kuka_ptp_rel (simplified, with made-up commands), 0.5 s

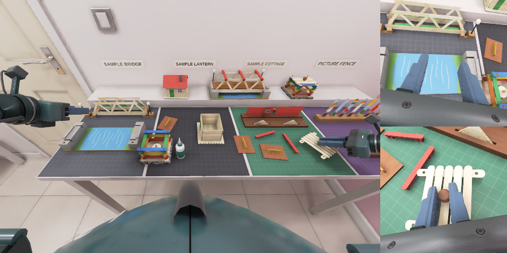R joints 88 81 -124 62 -11 54 -103, 461 -545 58, 56 52 -64, 69 -73 1, 16. L joints 104 96 -104 127 -114 44 30, 464 370 220, 76 -14 -63, -19 -98 0, 44. Torso joints 383. Base. Head 0 46. Camera 110 0 510, 69 0 -72, 0 -100 0

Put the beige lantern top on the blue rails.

R: PTP_REL {A1 9.19, A2 5.01, A3 5.56, A4 21.37, A5 -21.22, A6 -2.75, A7 18.76}
R: GRIP(8.9)
